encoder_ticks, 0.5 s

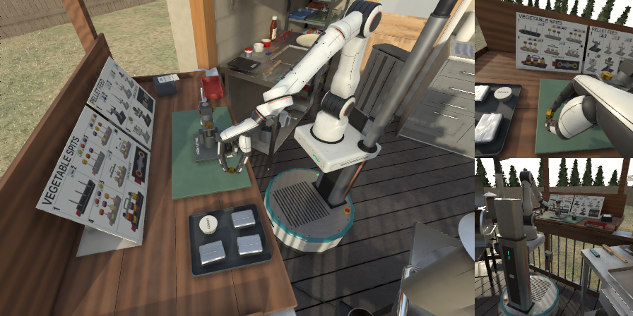R joints -17 2 119 -42 25 79, 641 169 1031, 21 36 -91, 86 -51 -1, 9, tips 20 46 177, 22 88 178, 10 63 89, -14 61 80, -31 59 73. Torso joints 492. Base. Camera 819 695 1649, -25 -66 -71, -94 35 0
1850,2066,3400,1565,2337,2948,9,20,46,177,22,88,178,10,63,89,-14,61,80,-31,59,73,492,0,0,2048

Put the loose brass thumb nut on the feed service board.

1871,2130,3426,1377,2223,3210,0,21,55,174,23,78,175,9,63,89,-14,61,79,-31,59,73,492,0,0,2048
